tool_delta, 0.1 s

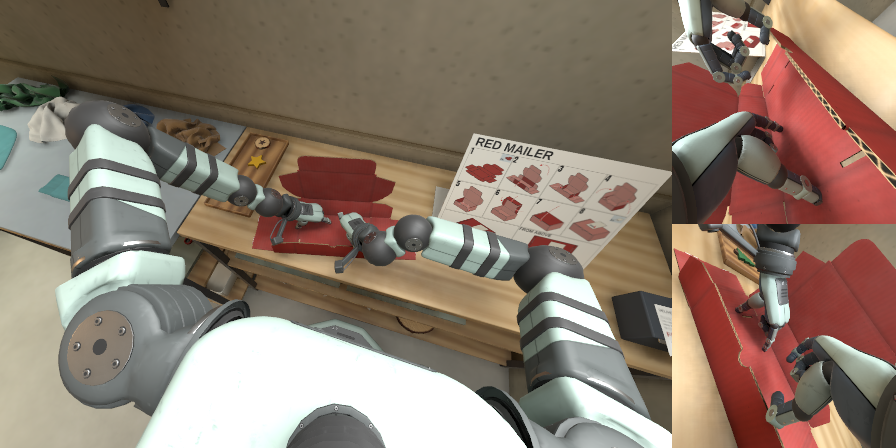R 30 612 294, -6 99 13, -36 -14 92, 27, tips 7 13 90, 13 68 91, 5 37 63, -8 34 55. L -67 670 358, -1 98 18, -99 2 -16, 62, tips 14 12 103, 14 -87 104, 5 -37 63, -8 -34 55. Base. Head 17 62. Camera 1461, 0 88 47, 100 0 0

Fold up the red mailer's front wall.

R486495480500500500501t504498501i500500500m500500500r500500500 L505505516498501501485t506478504i504512503m500500500r500500500 B500500500
